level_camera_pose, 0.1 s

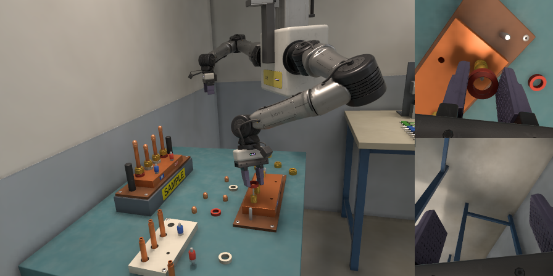R -8 241 1663, 0 100 0, -18 0 98, 94. L 112 406 805, 5 96 -29, -98 0 -19, 32. Base. Camera 519, -2 30 95, 100 8 0
R498560666500600500482500598094 L528601451505596471402500481032 B500500500

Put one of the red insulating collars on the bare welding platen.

L528607451506596471402500482001
